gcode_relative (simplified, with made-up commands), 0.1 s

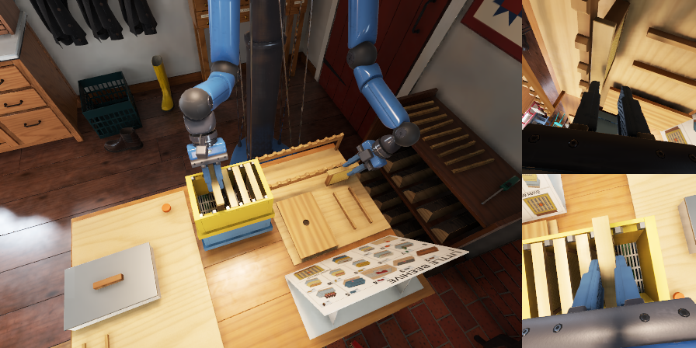R 525 -400 288, 51 -3 -86, -3 -100 1, 19. L 526 89 133, -18 -50 -85, 98 0 -21, 26. Base. Camera 920 -437 921, -51 22 -83, 35 93 4

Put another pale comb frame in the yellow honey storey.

T1 G91 G1 X0.2 Y-0.1 Z-8.6 A0.1 B-0.3 C0.0 S0.2
